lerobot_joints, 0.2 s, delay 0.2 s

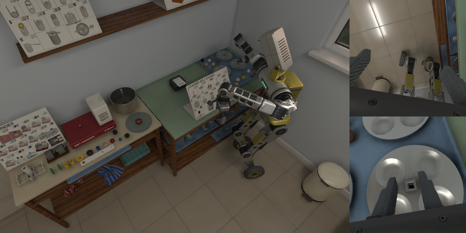R joints 126 67 100 106 -47 -69 46, 4 -689 861, 33 -62 -71, -89 -46 0, 33. L joints 132 34 -117 74 -57 98 -146, 490 231 1166, 0 0 -100, 0 -100 0, 110. Torso joints 403. Base. Camera 839 1038 2154, -6 -64 -76, -99 12 -3
{"right_j1.pos": 125.8, "right_j2.pos": 66.7, "right_j3.pos": 100.1, "right_j4.pos": 105.8, "right_j5.pos": -47.3, "right_j6.pos": -69.4, "right_j7.pos": 46.1, "right_grip.pos": 30, "left_j1.pos": 132.2, "left_j2.pos": 34.4, "left_j3.pos": -117.2, "left_j4.pos": 74.4, "left_j5.pos": -57.4, "left_j6.pos": 98.5, "left_j7.pos": -145.9, "left_grip.pos": 100, "t1.pos": 402.7, "forward.pos": 0.0, "left.pos": 0.0, "turn_left.pos": 0.0}

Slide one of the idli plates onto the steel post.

{"right_j1.pos": 126.3, "right_j2.pos": 70.0, "right_j3.pos": 103.8, "right_j4.pos": 103.5, "right_j5.pos": -45.2, "right_j6.pos": -66.7, "right_j7.pos": 42.1, "right_grip.pos": 30, "left_j1.pos": 132.2, "left_j2.pos": 34.4, "left_j3.pos": -117.2, "left_j4.pos": 74.4, "left_j5.pos": -57.4, "left_j6.pos": 98.5, "left_j7.pos": -145.9, "left_grip.pos": 100, "t1.pos": 402.7, "forward.pos": -0.3, "left.pos": 0.0, "turn_left.pos": 0.0}
